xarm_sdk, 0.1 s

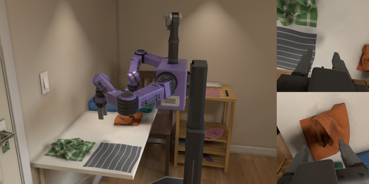R 328 -51 898, 9 0 -100, 100 0 9, 76. L 425 243 944, 0 0 -100, 0 -100 0, 51. Base. Camera -61 1535 1526, 20 -93 -31, -98 -21 0
right.set_servo_cartesian([327.8, -50.8, 898.2, 174.9, 0.1, 90.0])
right.set_gripper_position(687)
left.set_servo_cartesian([425.3, 243.1, 943.7, -180.0, -0.1, 0.0])
left.set_gripper_position(461)
base.move(0.0, 0.0, 0.0)

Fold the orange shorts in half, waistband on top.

right.set_servo_cartesian([341.6, -41.2, 870.0, 179.9, 0.0, 90.0])
left.set_servo_cartesian([426.0, 243.5, 943.2, -180.0, -0.1, 0.0])
